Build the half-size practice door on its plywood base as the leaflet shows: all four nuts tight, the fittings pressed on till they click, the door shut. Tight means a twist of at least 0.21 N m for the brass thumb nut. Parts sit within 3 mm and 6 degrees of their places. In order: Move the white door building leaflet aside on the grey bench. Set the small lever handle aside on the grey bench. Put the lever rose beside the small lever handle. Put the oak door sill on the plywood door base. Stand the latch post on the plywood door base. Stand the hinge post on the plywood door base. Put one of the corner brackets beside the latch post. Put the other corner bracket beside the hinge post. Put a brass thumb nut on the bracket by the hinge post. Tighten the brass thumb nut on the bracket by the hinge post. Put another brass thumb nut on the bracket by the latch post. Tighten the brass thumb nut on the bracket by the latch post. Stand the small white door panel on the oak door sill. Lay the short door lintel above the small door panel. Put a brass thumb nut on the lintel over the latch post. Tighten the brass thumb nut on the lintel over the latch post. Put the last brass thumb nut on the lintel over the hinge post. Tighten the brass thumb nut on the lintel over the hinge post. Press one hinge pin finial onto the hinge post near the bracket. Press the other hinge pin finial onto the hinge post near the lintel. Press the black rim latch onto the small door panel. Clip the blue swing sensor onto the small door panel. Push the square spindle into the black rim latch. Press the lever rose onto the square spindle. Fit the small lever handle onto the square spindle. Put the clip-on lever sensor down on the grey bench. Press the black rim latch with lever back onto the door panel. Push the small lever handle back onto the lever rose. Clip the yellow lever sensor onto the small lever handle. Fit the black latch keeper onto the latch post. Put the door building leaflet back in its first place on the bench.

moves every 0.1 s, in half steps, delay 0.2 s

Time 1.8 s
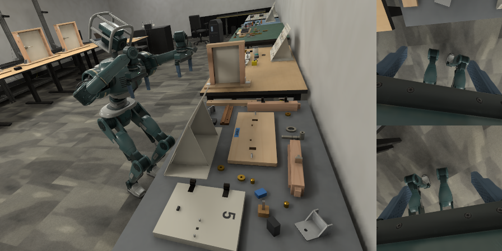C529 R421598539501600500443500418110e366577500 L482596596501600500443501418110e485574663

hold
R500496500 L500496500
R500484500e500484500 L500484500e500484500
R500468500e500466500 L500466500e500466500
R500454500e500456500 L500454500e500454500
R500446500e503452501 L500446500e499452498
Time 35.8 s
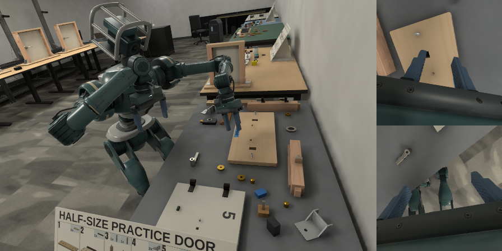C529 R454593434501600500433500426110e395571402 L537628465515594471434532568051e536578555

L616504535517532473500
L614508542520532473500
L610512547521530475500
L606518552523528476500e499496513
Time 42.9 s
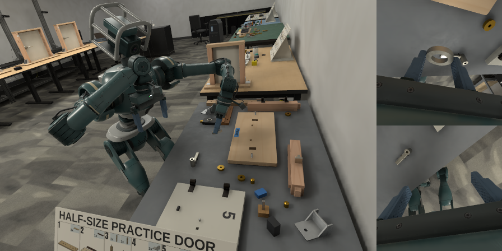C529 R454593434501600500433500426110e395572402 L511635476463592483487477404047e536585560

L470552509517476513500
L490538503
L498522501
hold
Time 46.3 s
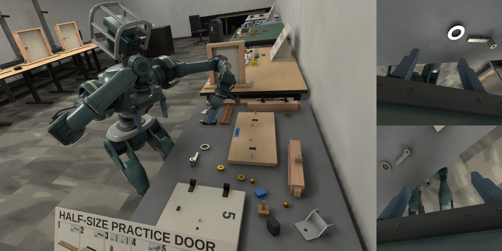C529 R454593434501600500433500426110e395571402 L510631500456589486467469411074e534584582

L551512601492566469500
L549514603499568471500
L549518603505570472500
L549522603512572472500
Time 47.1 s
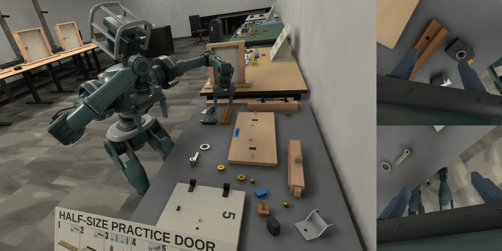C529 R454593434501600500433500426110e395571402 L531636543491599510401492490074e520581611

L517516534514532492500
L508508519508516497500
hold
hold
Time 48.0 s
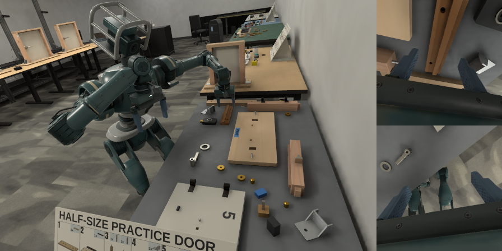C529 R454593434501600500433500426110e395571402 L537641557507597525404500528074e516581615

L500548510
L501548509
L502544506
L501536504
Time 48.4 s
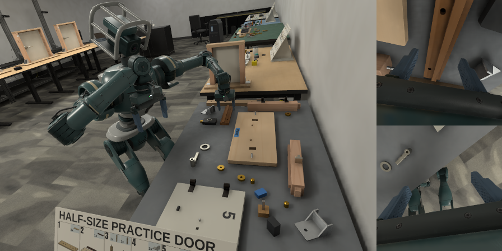C529 R454593434501600500433500426110e395571402 L537649558508597525404500528074e515581616

L501528504
L500516503
hold
hold
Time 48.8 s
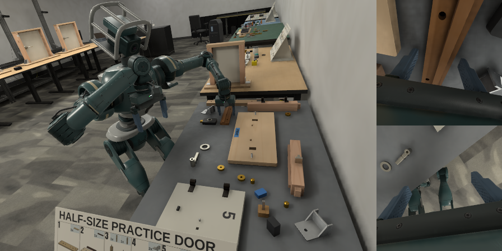C529 R454593434501600500433500426110e395571402 L537657559508597525404500528074e516582615

L500500500500500500460
L500500500500500500460
L500500500500500500460
L500500500500500500460
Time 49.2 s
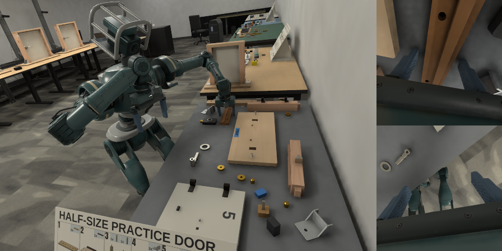C529 R454593434501600500433500426110e395571402 L537658560508597525404501528070e516582615

L500500500500500500460
L500500500500500500490
L500500500500500500490
L500500500500500500490
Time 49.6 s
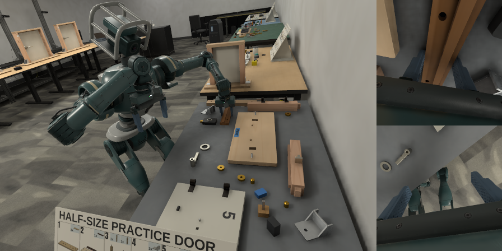C529 R454593434501600500433500426110e395571402 L537658560508597525404501528049e516583615

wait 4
L500484500
L500466500
L502446499
L500438500
L500446500
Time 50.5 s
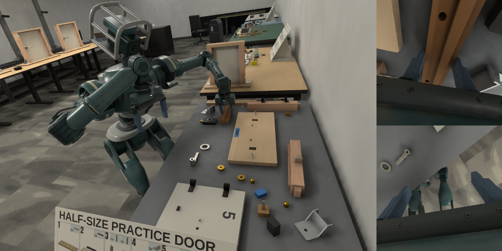C529 R454593434501600500433500426110e395571402 L537653560508597525404501528049e515582616

L500462500
L502480499
hold
L500500500
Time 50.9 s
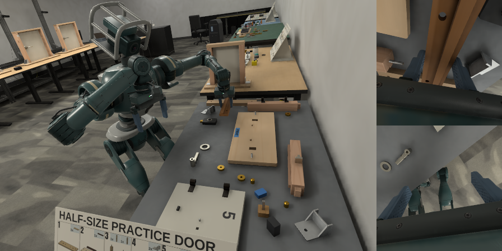C529 R454593434501600500433500426110e395571402 L537643560508597524404501528049e514580618

hold
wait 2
L513494488498488494500
L529488472493474487500
L543482454489460481500
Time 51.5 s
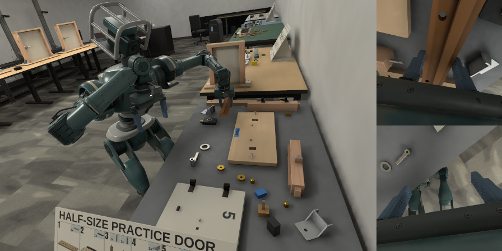C529 R454593434501600500433500426110e395571402 L538643559508597525404501527049e514580618

L554476444485448476500
L560472432481436474500
L564470422476428473500
L561468414471420477500
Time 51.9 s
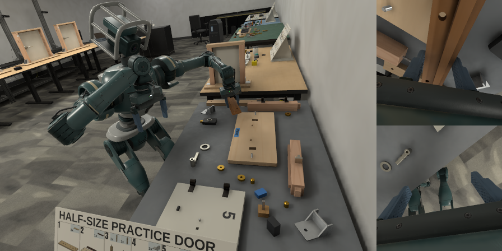C529 R454593434501600500433500426110e395571402 L548638549515597520402517493049e519582612

L557468412466412480500
L550470412462410485500e532502438
L543474415463412490500
L534478424463414497500
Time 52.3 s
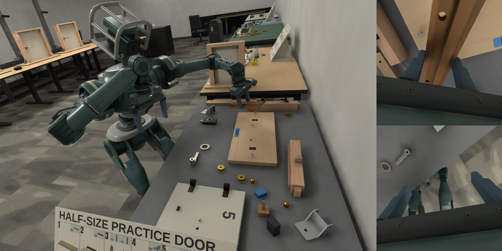C529 R454593434501600500433500426110e395571402 L561632531522597510429523433049e527585599

L526486430464416501500
L521492436466418507500
L517496438469418512500
L512500442470416517500e509506461
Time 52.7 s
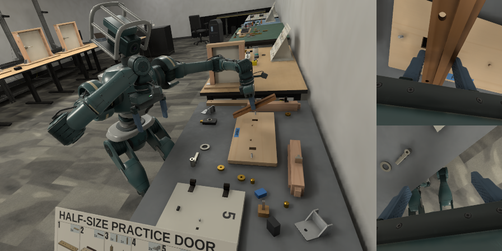C529 R454593434501600500433500426110e395571402 L568628514521598498485501401049e532586587

L506506444474418521500e508506463
L503512449476418525500
L497518451479418530500
L493524456483418534500
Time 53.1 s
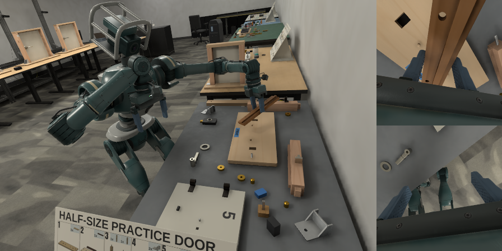C529 R454593434501600500433500426110e395571402 L570629502512598487546483413049e534587578

L490530458484422536500
L490540465489436533500
L491546474494452526500
L495544486498472514500
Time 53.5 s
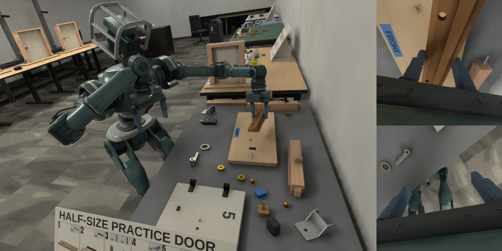C529 R454593434501600500433500426110e395571402 L569635492498597478589492456049e535592571

L497536495e498508501
L498520501
hold
L500500500
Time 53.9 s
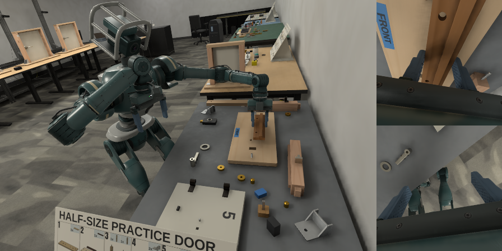C529 R454593434501600500433500426110e395571402 L568644490493597475596500472049e534596568

hold
L498500501
L489502505503500500500
L481508511
L475514513503500500500
L475516513
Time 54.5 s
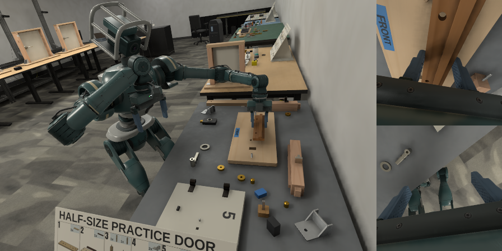C529 R454593434501600500433500426110e395571402 L567644490493597476596500472049e534596569

L481516508
L491514504
L497508502501500502500
hold
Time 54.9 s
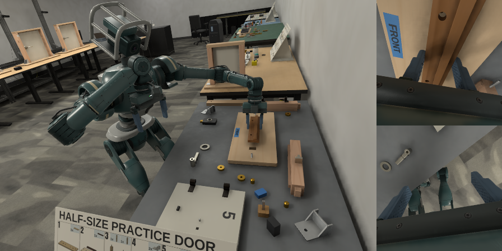C529 R454593434501600500433500426110e395571402 L562648493493597477596500472049e534598573

hold
hold
L500504500
L500508500
L500510500
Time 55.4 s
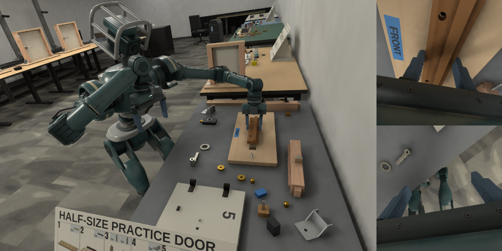C529 R454593434501600500433500426110e395571402 L561649493492597478596501472049e534598573

L500510500
hold
L500502500
hold
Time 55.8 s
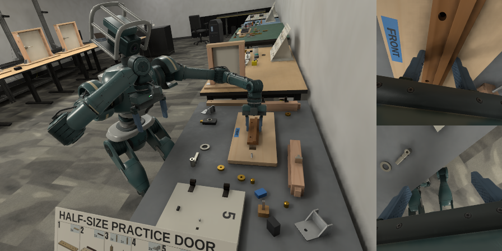C529 R454593434501600500433500426110e395571402 L561651493492597478596501472049e533599573

hold
L500504500
L500506500
L500506500
hold
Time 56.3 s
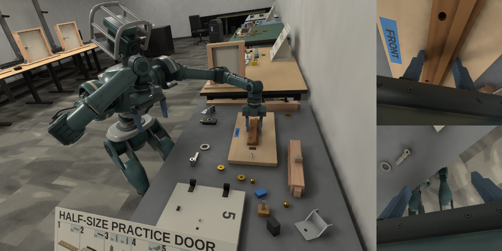C529 R454593434501600500433500426110e395571402 L562652493492597478596501472049e533599573

L500502500502500499500
hold
L500502500502500499514
L500502500503500500511
hold
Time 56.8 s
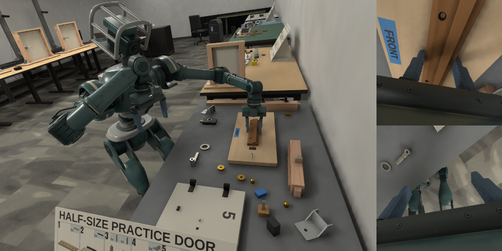C529 R454593434501600500433500426110e395571402 L562652493493597477596500472049e533600573

L500500500500500500500
L501496502
L501484504
L503468508
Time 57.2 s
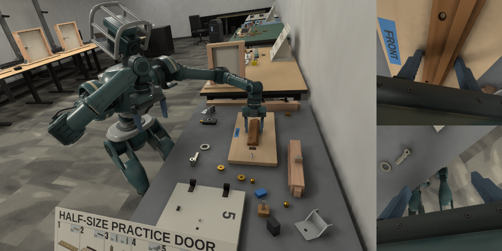C529 R454593434501600500433500426110e395571402 L562652493493597477596501472060e533600573

L505450511
L505442514
L503450510
L501464509
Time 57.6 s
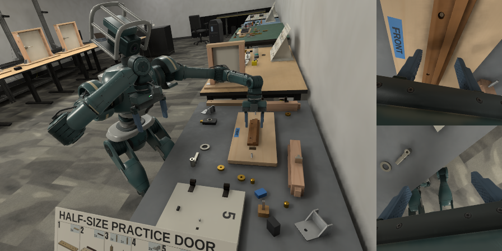C529 R454593434501600500433500426110e395571402 L562644495493597477596500472060e534597574

L501480504
hold
L500500500
hold
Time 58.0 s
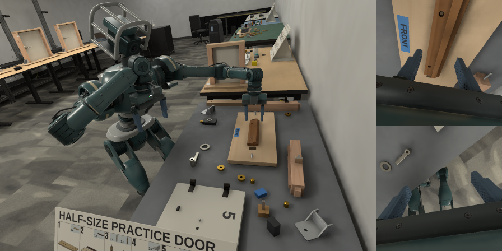C529 R454593434501600500433500426110e395571402 L563637496493597477596500472060e534594575

B500500499
B502498493
B504496483
B507493470
B510490457
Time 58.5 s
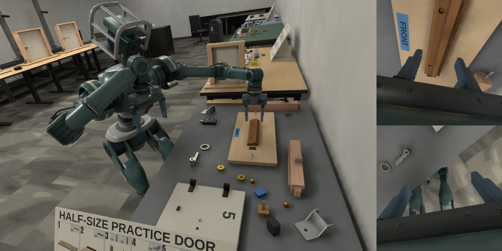C529 R453592433501600500432500427110e394571401 L562637494492597477596501471060e534594574

B513488447
B515486438
B516484432
B517483426
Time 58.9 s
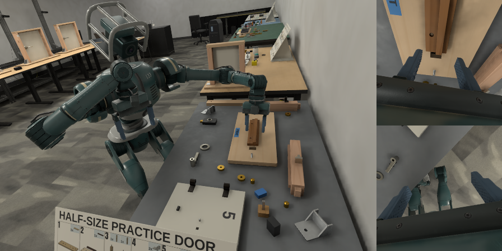C529 R440593421501600500423500437110e379571399 L556637467489597479591501458060e539594553

B518482424
B518482423
B517482425
B516483429
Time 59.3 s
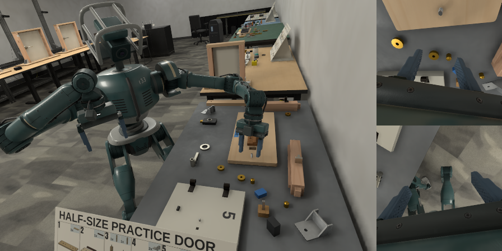C529 R416593407501600499410500455110e352571398 L539638426485597482579501439060e542594515

B515485435
B513487442
B511489452
B509492463
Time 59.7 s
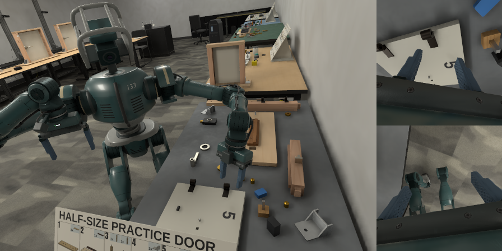C529 R390593399501600499403501475110e325571404 L515638391482597485565501424060e536594477

B506495475
B503498488
hold
hold
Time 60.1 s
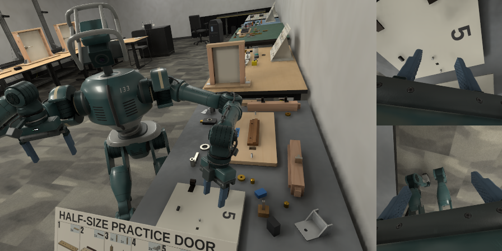C529 R378593397501600499401501485110e312571409 L501638377480597487557501418060e529594457

hold
hold
L515492506498512501500
L532484513493526502500
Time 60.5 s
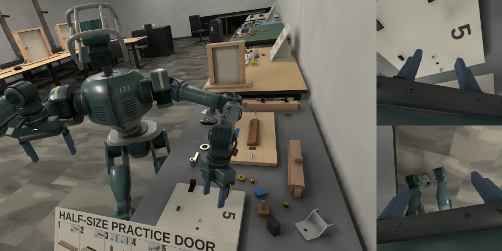C529 R378593397501600499401500485110e311571409 L501637377480597487557501418060e529594457

L552476522488542505500
L568474531484554506500
L587476540478564504500
L595484547473570501504
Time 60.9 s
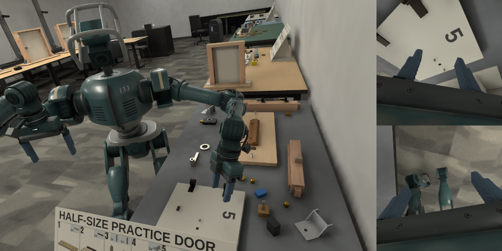C529 R378593397501600499401500485110e311571409 L509634381474596486536496407060e531593461

L598492551468572495500
L599496554467570493500
L599498556466568489500
L598500558465566484500
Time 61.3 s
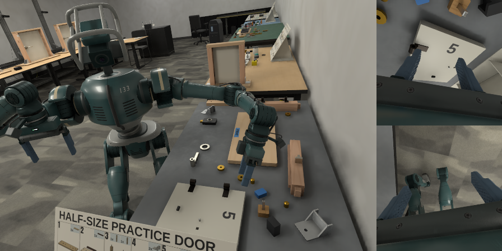C529 R378593397501600499401500485110e311571409 L530631391467593482486476404064e536591473

L597502562464566480500
L597502562463568475500
L597504562465570470500
L597504562466572466500
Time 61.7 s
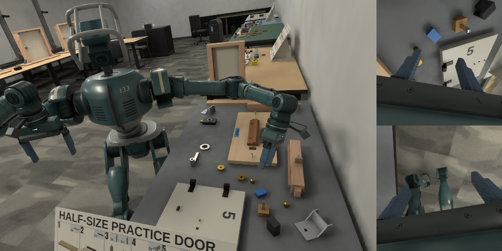C529 R378593397501600499401500485110e311571409 L551631404467591474440459431064e539588485

L593504561465574461500
L590506558468574458500
L581512551473570455500
L571518542476566458500
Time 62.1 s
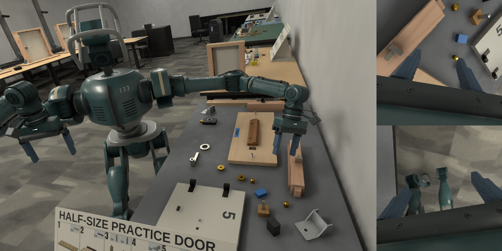C529 R378593397501600499401500485110e311571409 L571631418475591466407468484064e540584495

L554518531482552466500
L536514520488536474500
L518508511494520484500
hold
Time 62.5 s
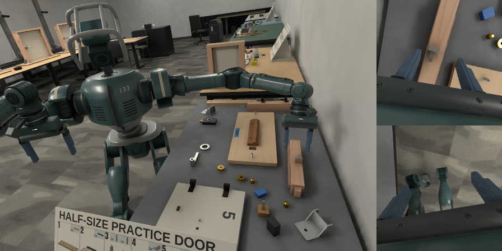C529 R378593397501600499401500485110e311571409 L585635426484591461404495529064e540582499

hold
L500500500
L500502500
L499512498
L497526497
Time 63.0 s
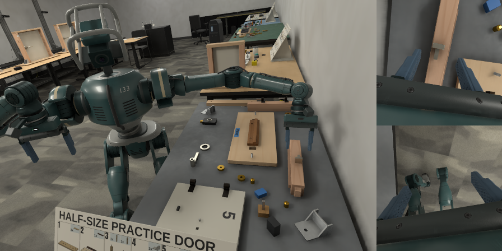C529 R378593397500600499401500485110e311571409 L586635427486591460406500535064e540581500

L495540495501498502500
L496546493
L496548493
L496542493
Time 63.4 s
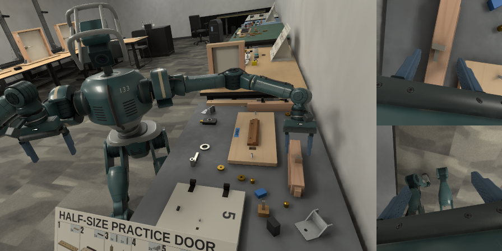C529 R378593397501600499401500485110e311571409 L586642426485591461406499534064e540583499

L496536493
L497526495
L499514498
hold
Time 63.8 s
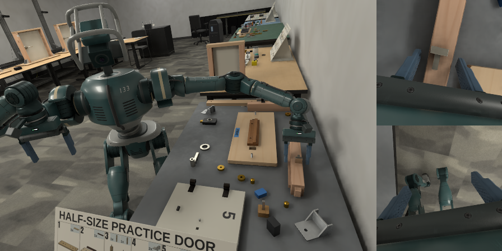C529 R378593397501600499401500485110e311571409 L585650424485591461406499534064e540586497

hold
L500500500500500500460
L500500500500500500460
L502500501500500500460
L500500500500500500460
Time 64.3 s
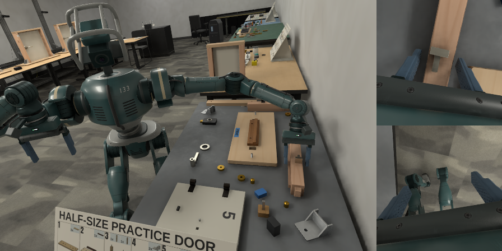C529 R378593397500600499401500485110e311571409 L585651424485591461406499534059e540587496

L500500500500500500460
L500500500500500500490
L500500500500500500490
L500500500500500500490
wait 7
L501500502
hold
hold
L500484500
L500462500
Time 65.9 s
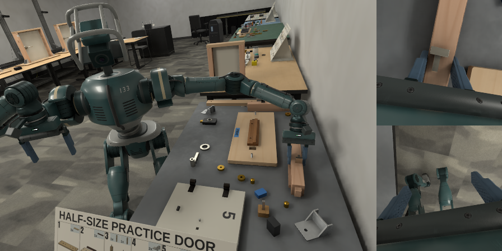C529 R378593397500600499401500485110e311571409 L585651424485591461406499534040e540586496

L498434501
L490414506
L473406515
L452406524
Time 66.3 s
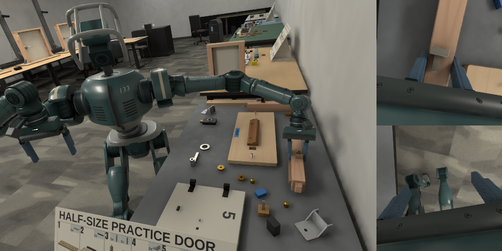C529 R378593397500600499401500485110e311571409 L585644424485591461406499534040e540584498

L439410533
L434414536
L439422533
L447432527
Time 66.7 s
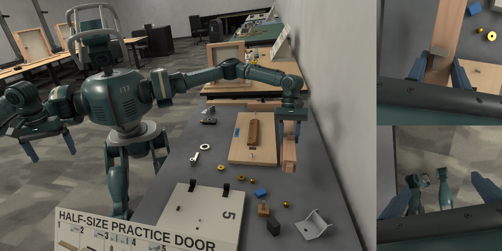C529 R378593397500600499401500485110e311571409 L576625429486591461406500533040e538571510

L461450521
L474466514
L486482507
hold
